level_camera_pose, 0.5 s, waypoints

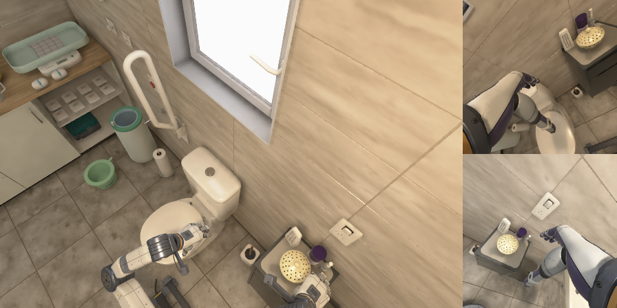R 215 918 73, 0 100 0, 76 0 65, 96, tips 15 -12 123, 21 106 124, 4 106 125, -13 107 122, -28 104 102. L -145 1069 246, 0 100 0, -76 0 -65, 96, tips 15 12 123, 21 -106 124, 4 -106 125, -13 -107 122, -28 -104 102. Base. Camera 2168, -1 85 52, 100 1 0
R554730268500600500576500565096t500500500i500500500m500500500r500500500l500500500 L464767311500600500424500435096t500500500i500500500m500500500r500500500l500500500 B500500500

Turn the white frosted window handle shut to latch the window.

R554710268 L464747311
